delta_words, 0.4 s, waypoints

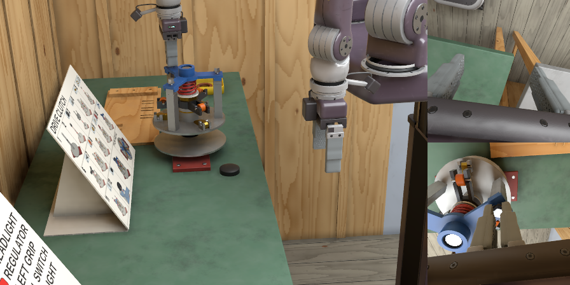R -135 613 1866, 0 100 0, -18 0 98, 12. L 198 606 1239, 0 100 0, 9 0 -100, 94. Base. Camera 856, -1 42 91, 100 3 0

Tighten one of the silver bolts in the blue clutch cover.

R down 1 near 1 cw 7 close 12 L right 0 tipaway 0 B499501500
